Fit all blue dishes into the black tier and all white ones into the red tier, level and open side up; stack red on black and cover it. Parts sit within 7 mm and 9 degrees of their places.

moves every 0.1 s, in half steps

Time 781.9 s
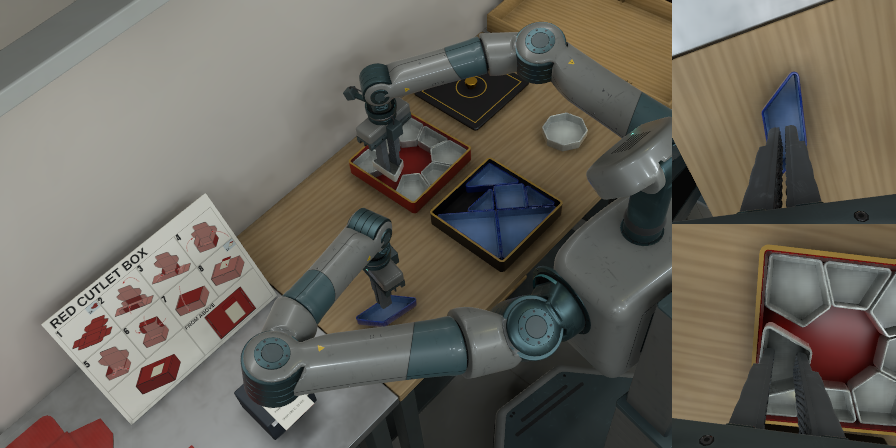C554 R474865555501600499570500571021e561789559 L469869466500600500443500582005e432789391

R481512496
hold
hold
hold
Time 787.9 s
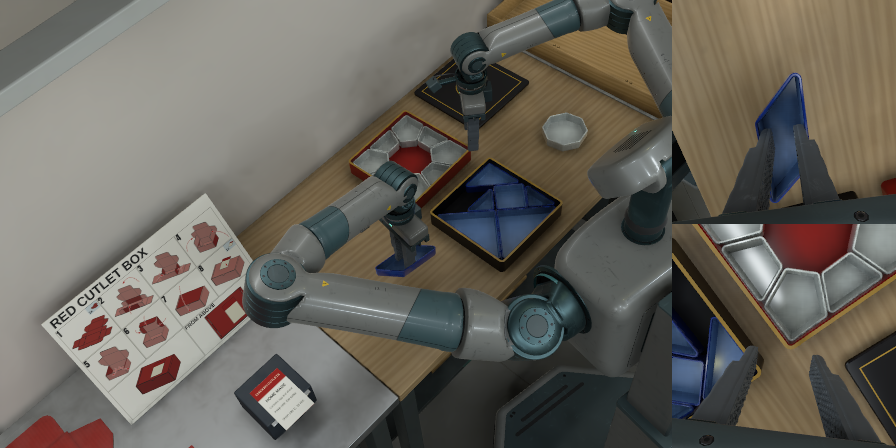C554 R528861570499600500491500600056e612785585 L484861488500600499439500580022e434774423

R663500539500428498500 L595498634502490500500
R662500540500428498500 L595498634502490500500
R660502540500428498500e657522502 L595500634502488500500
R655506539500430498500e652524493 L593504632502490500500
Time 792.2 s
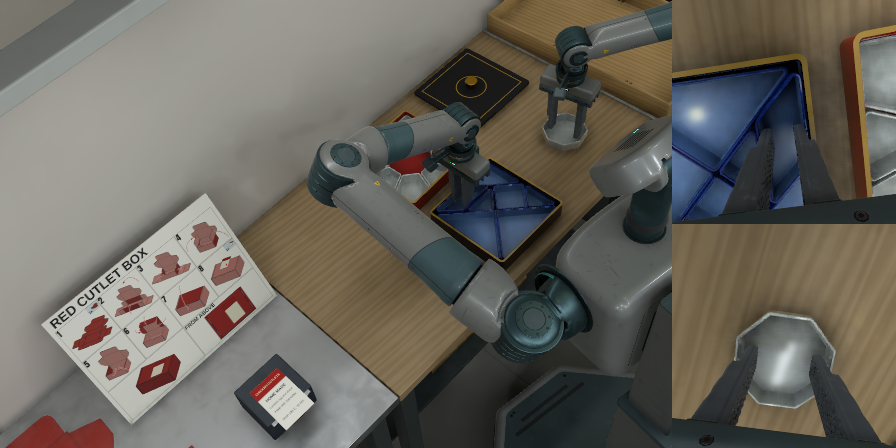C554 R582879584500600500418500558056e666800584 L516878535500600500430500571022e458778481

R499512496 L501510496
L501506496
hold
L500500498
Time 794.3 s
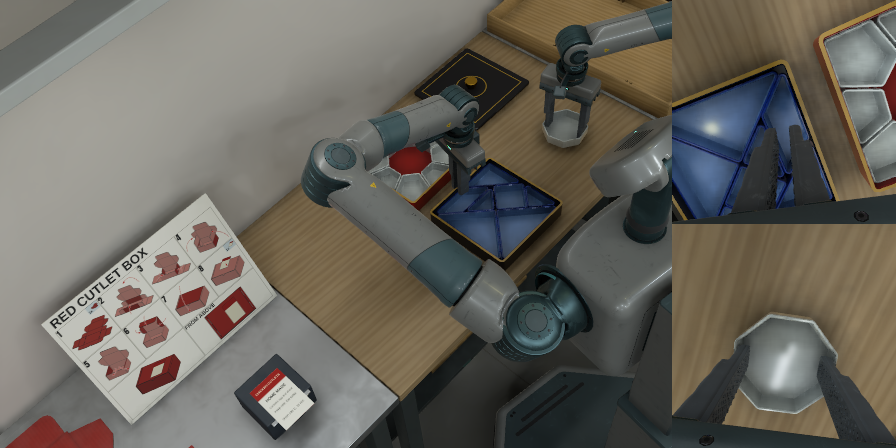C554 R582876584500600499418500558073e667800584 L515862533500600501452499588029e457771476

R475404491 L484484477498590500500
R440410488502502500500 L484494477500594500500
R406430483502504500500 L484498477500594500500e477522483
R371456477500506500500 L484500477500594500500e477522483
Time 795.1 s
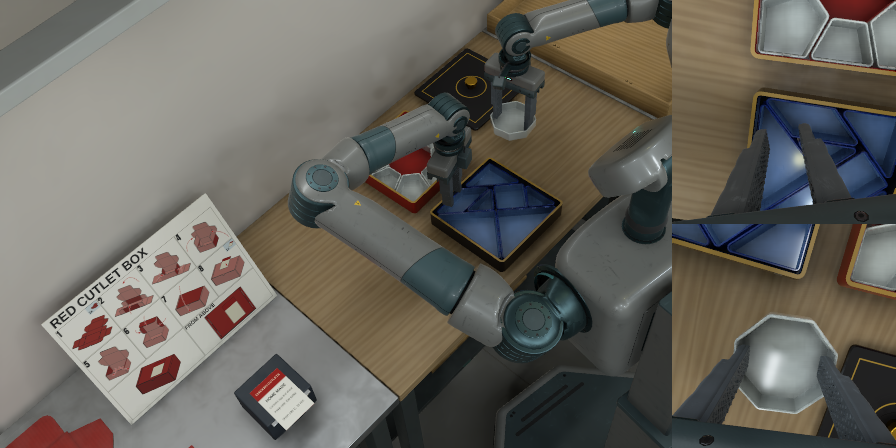C554 R546861579500600500422501562073e634788587 L510861527500600500552500586033e450777469

R339496470500508502500 L490504484500560500500
R337498471500508502500 L495502489500536500500
R337498473502506501500
R339500472502506501500e337504454 L501500496500506500500
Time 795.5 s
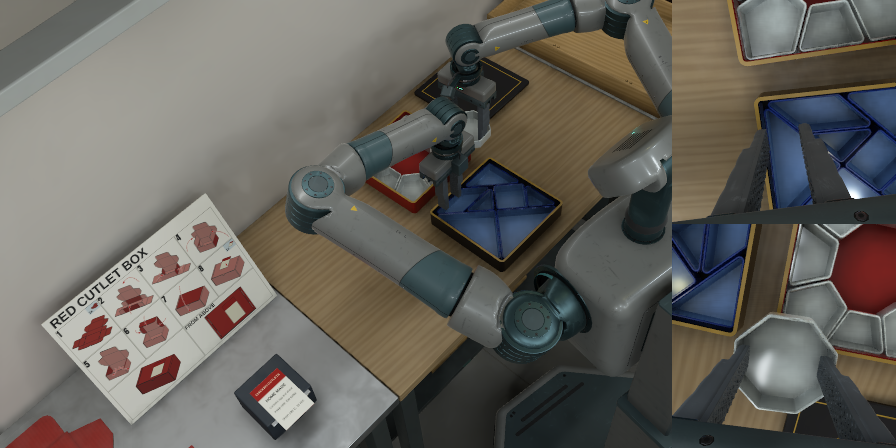C554 R520861575501600500424501565073e607788584 L508862525500600500568500573033e448779468

R344500473502506501500
R350504474500506502500
R359512476500506502500
R384522480500506502500
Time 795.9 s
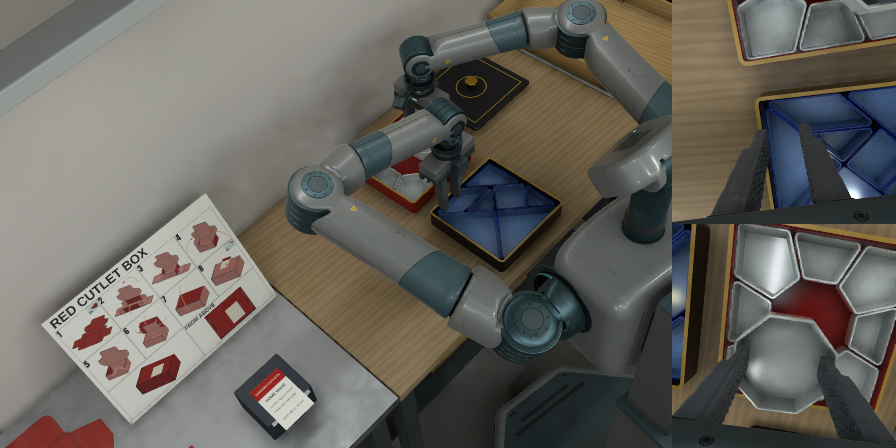C554 R495862571501600499427501568073e583790575 L508862525500600500569500573033e448779468

R414530485 L502498500
R451522493
R479512499
hold
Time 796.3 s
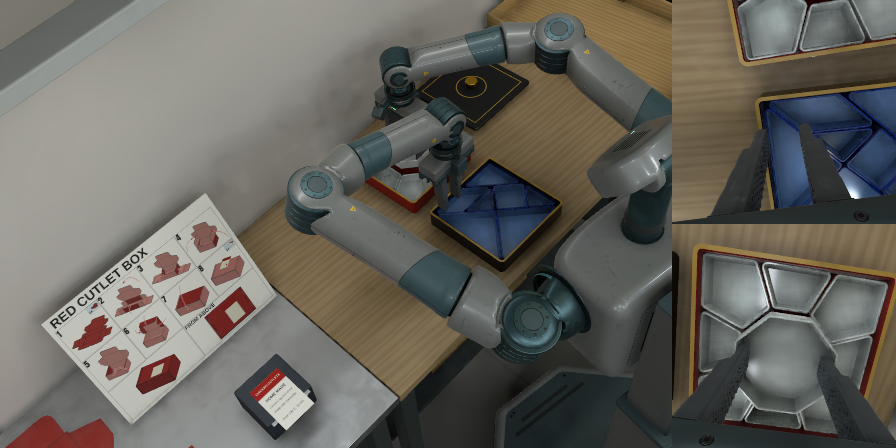C554 R486866569501600499428501569073e571793569 L508862525500600500569499573033e448779468

hold
hold
hold
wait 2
R506496501 L504498501
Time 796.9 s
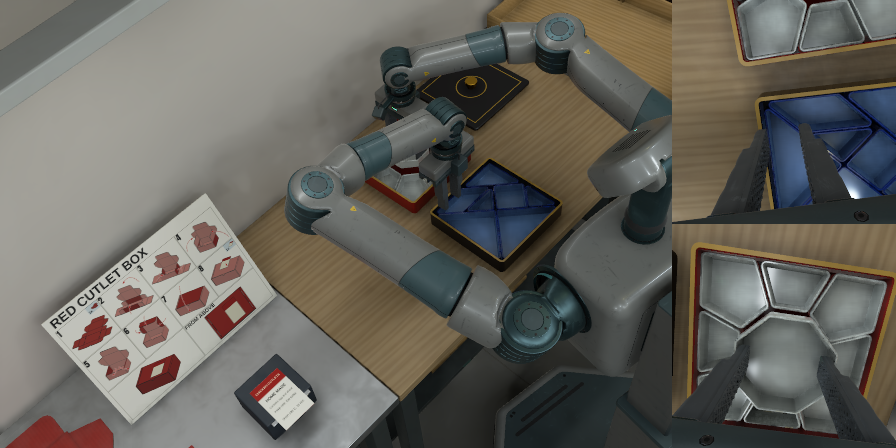C554 R486866569500600500428500569073e572794569 L508862525500600500569499573033e448779468

hold
hold
R504498499 L504498499
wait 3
R503504497
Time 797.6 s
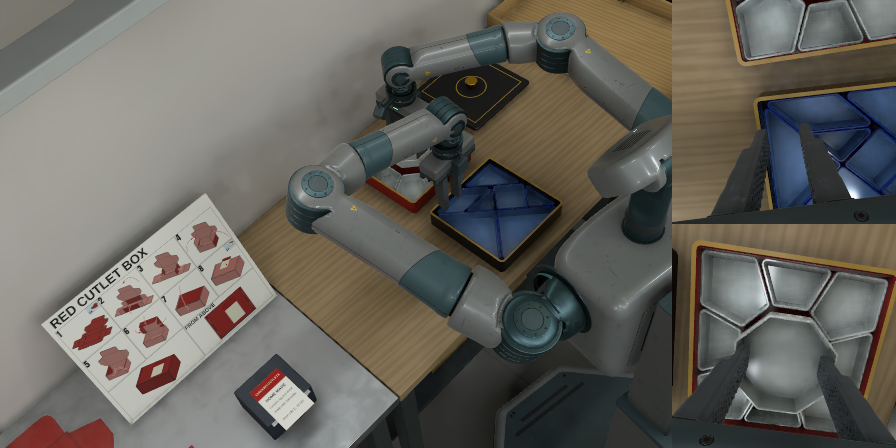C554 R486866570500600500428500569073e572794569 L509862525500600500569499573033e448779468

R503508497
R501512498
R502512500
R501512498
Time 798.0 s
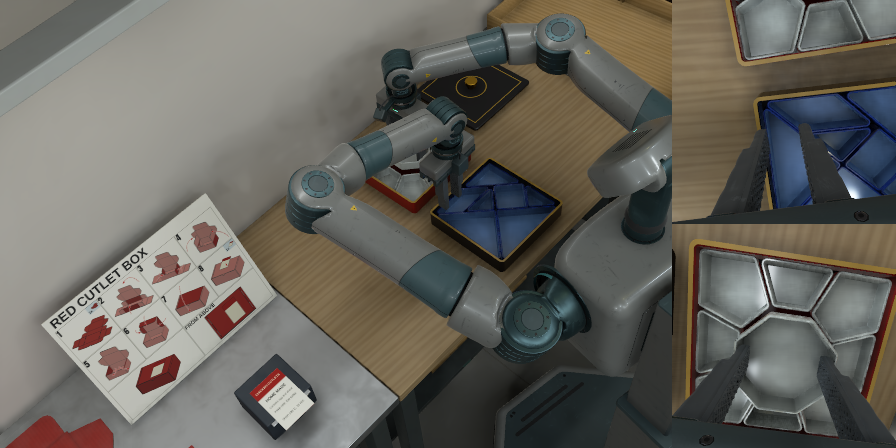C554 R487868570500600500428500569073e572795570 L509862525500600500569499573033e448779468

R503512497
R503512497
R504512499
R502512500
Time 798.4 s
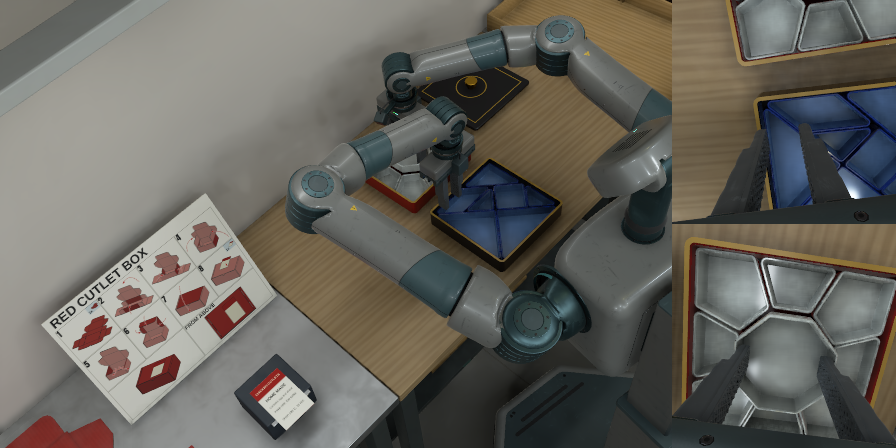C554 R487871569500600500428500569073e572796570 L509862525500600500569499573033e448779468

R502512500
R502512500
R502512500
R502512500
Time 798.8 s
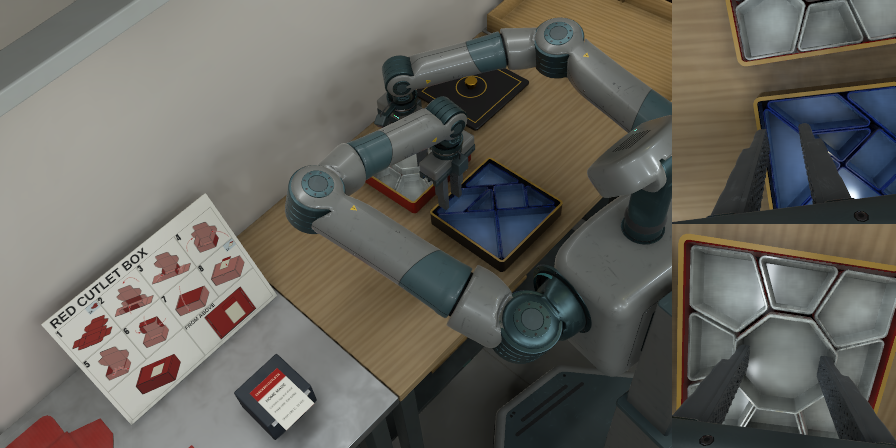C554 R487873570500600500428500569073e572798570 L509862525500600500569499573033e448779468

R502512500
R502512500
R502512500
R503512497
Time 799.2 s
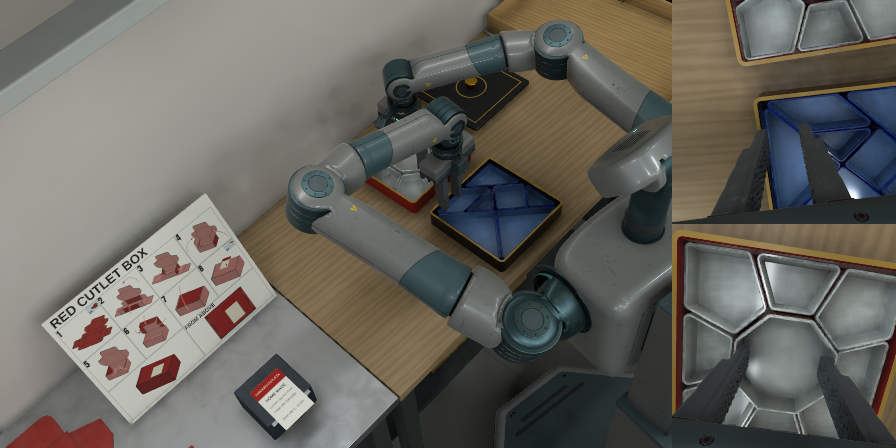C554 R486876570500600500428500569073e572799570 L509862525500600500569499573033e448779468

R503510497
R503506497
hold
hold
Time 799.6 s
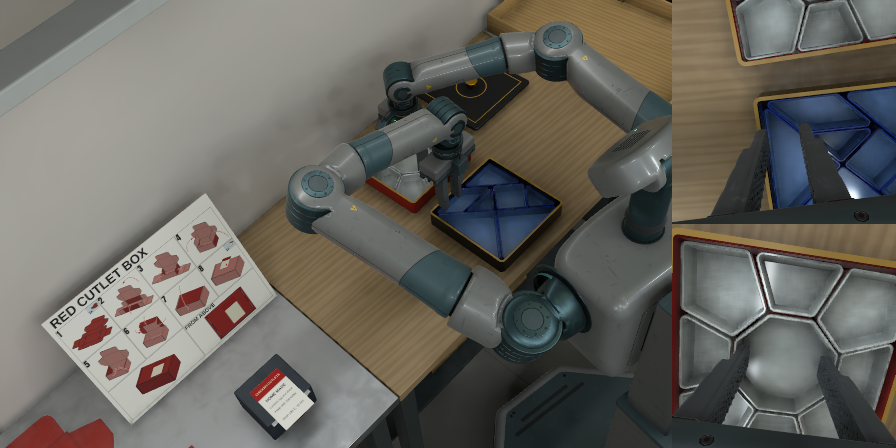C554 R487877570500600500428500569073e572800570 L509862525500600500569499573033e448779468

R502498500500500500490
R502498500500500500490
R502498500500500500496
hold
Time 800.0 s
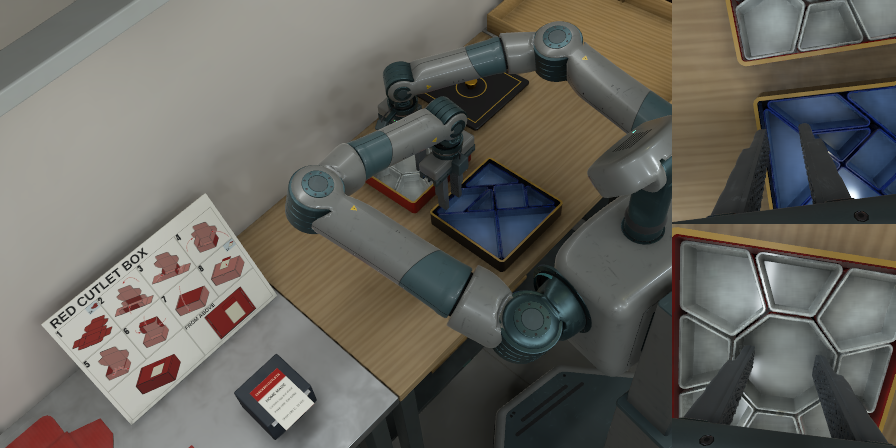C554 R486877570500600500428500569061e572800570 L509862525500600500569499573033e448779468

hold
hold
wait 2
R503474497502500501474
R504446499502504501500
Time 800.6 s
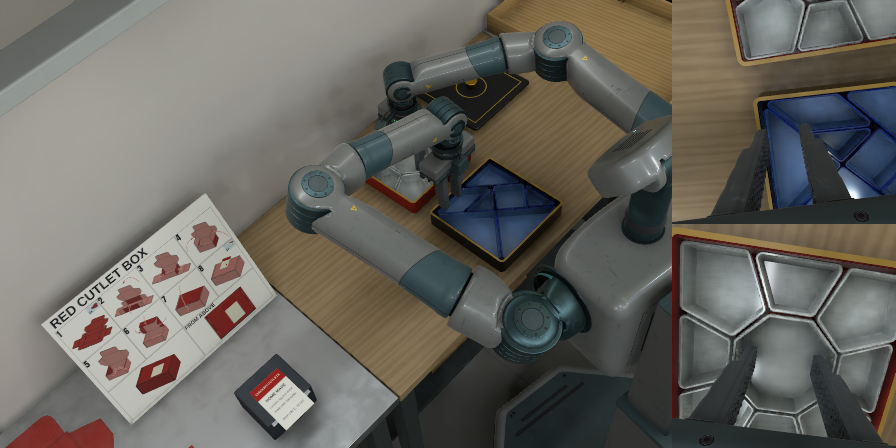C554 R486877570500600500428500569044e572800570 L509862525500600500569499573033e448779468

R509418504500514502500
R515410511500530500500
R524426521500552500500
R530450530500572500500
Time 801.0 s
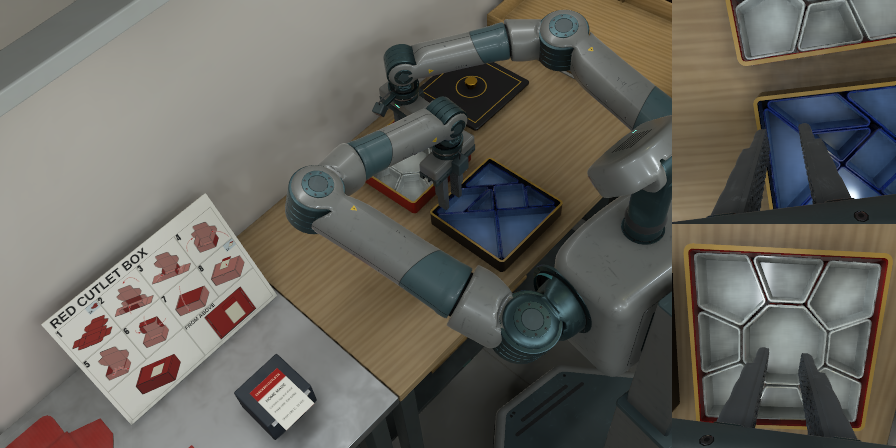C554 R488864571499600501438499578033e574792570 L509862525500600500569499573033e448779468

R537476534500584500500e526478512 L502500500
R540488538500592500500 L499500502
R540496538498594500500 L484496512
R540496538498596500500 L461492526
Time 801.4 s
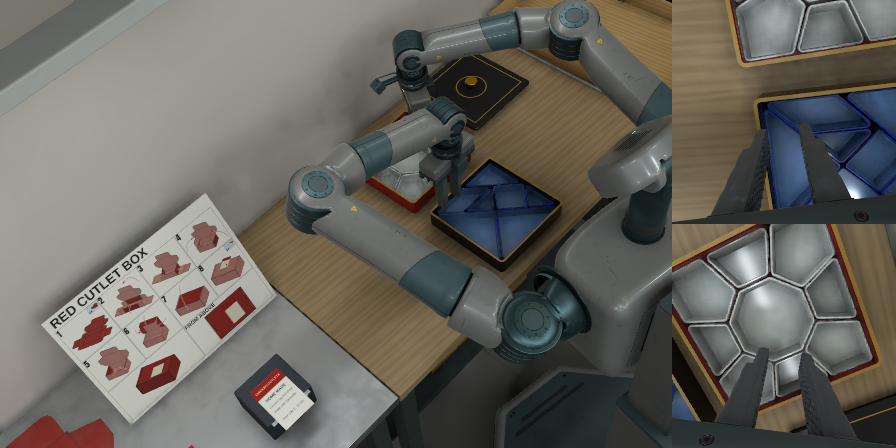C554 R494861577500600500483499599033e579788573 L508862526500600500569500573033e448779468

R540498538500596500500 L431492545
R538500538500594500500 L403494560e490516492
R537502536500592500500 L386496572
R537506534500588500500 L377496579
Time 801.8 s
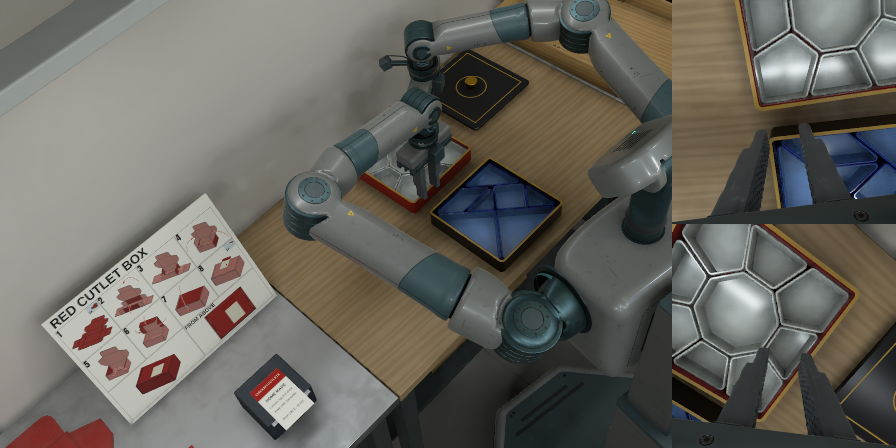C554 R500861584500600500536500593033e585787576 L494861535501600500569500573033e446781466

R532512529500574500500 L377500579
R526516523500558500500 L382504575
R516514515500536500500 L400512565
L423516549
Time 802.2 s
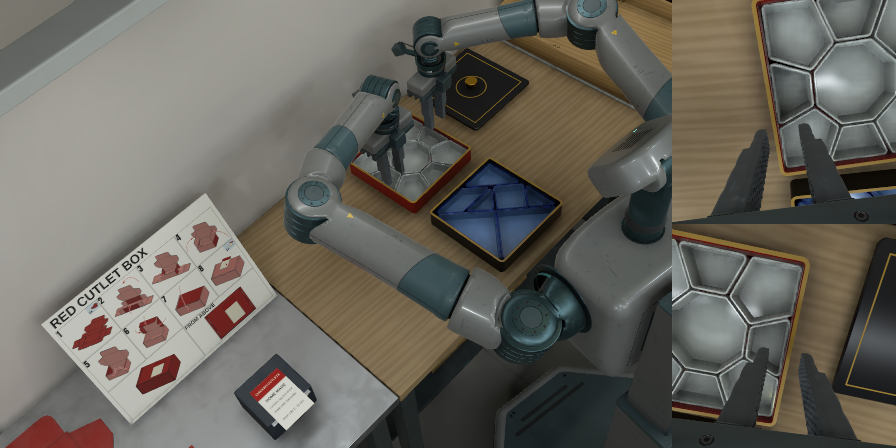C554 R504864588500600500567500574033e589787578 L475862547501600500569499573033e446786468

L455514529
hold
L495502503
hold
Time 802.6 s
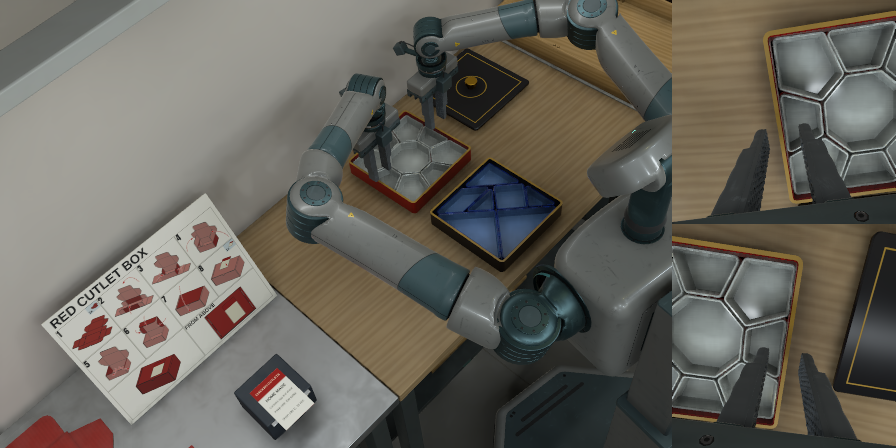C554 R504864588500600500569500573033e589787578 L469864551501600500569500573033e446788469

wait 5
R501498498
hold
hold
R503518497 L501516498e504504509
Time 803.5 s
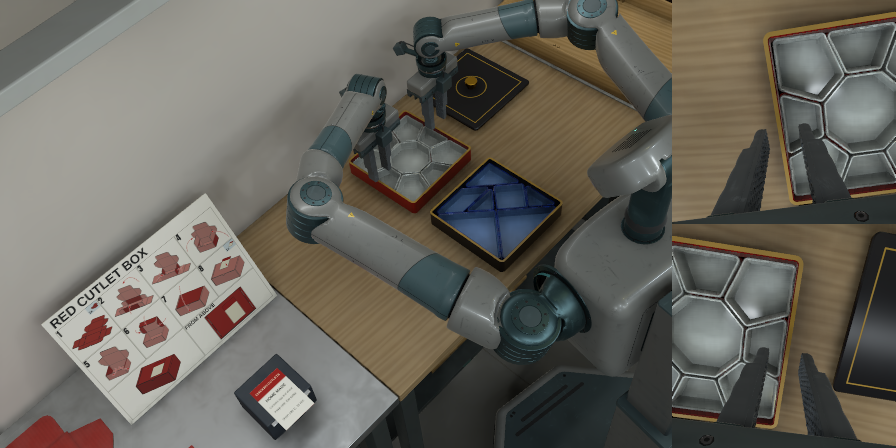C554 R504864588500600500569500573033e589787578 L469864551500600500569500573033e446788469

R504538499 L501536496e502514510
R504558499 L501556496e500528510
R502562500 L501562498
R501552498 L500552498
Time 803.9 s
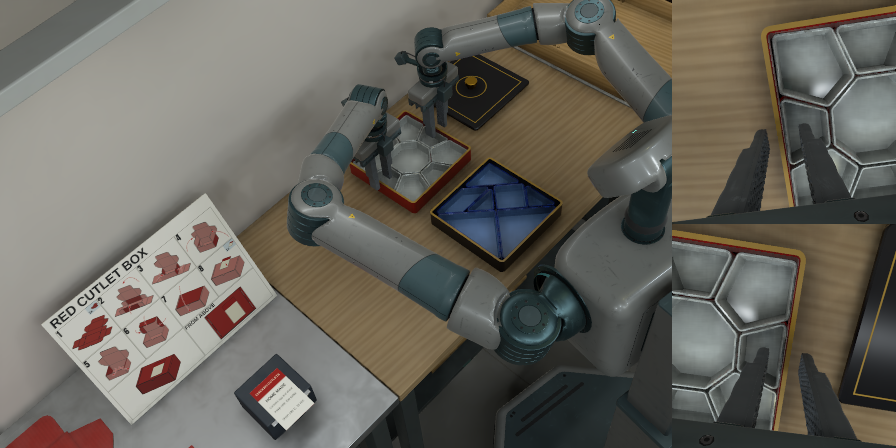C554 R504873588500600500569500573033e589792579 L469873551500600500569500573033e446791470

R501538498 L501536498
L501520498
hold
hold
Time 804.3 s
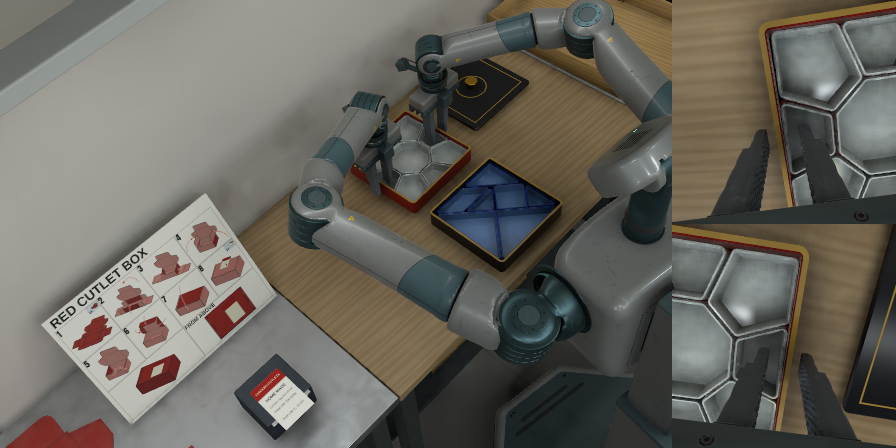C554 R504877588500600500569500573033e588794579 L469877551500600500569500573033e446794470

hold
R502500500500502500476 L502498500500500500476
hold
hold
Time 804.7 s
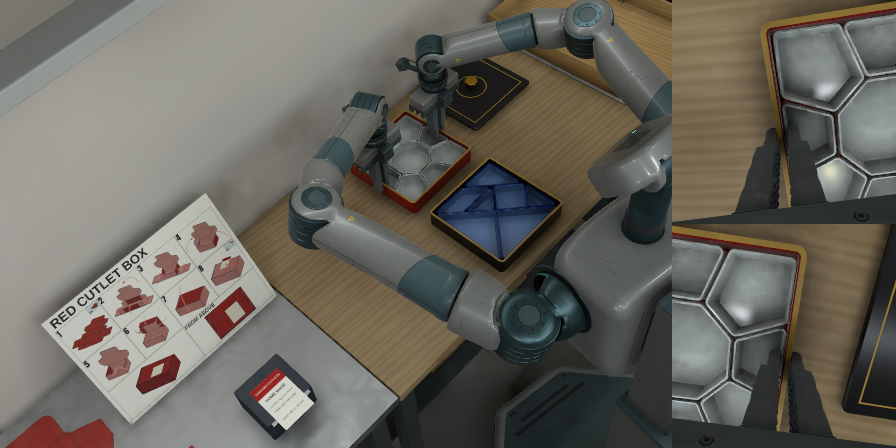C554 R504877589500600500569500572009e589794579 L468877551500600500569500573009e446794470

hold
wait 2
R501496496500500500491 L504494501500500500491
R501490496 L504488501
R501472496 L504472501
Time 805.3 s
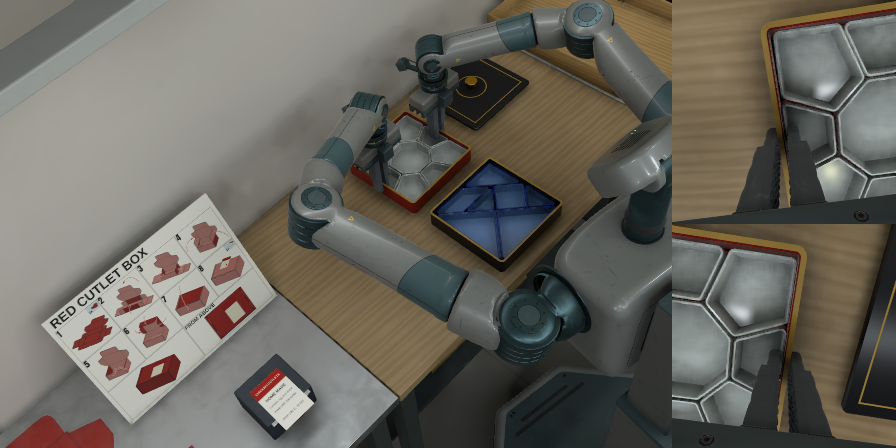C554 R505877589500600500569500572009e589794579 L468877551500600500569500573009e446794470

R501452496 L504450501
R501430496 L504428499
R506420490 L509420494
R525426474e520454499 L529426477
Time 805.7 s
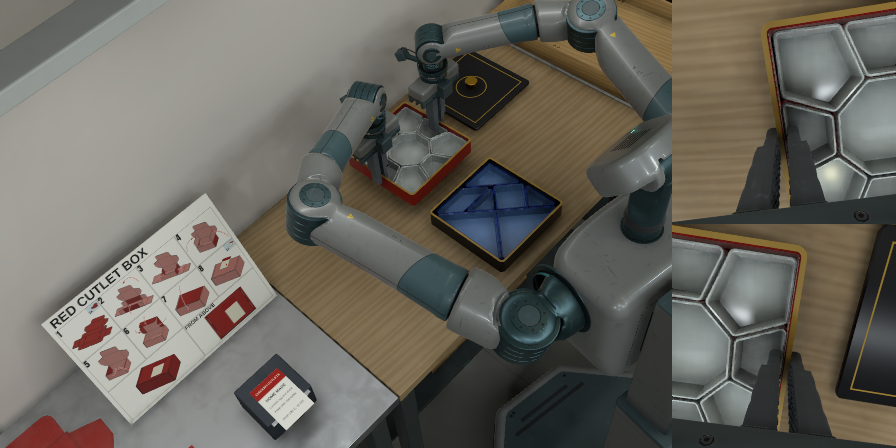C554 R505868588500600500569500572009e590790579 L469868550500600500569500573009e446790469

R548440452e545452508 L551440457500502502500
R576458429e567452515 L577456434
R596470409500502500500e583462519 L597470415
R611480396e587468519 L612480401
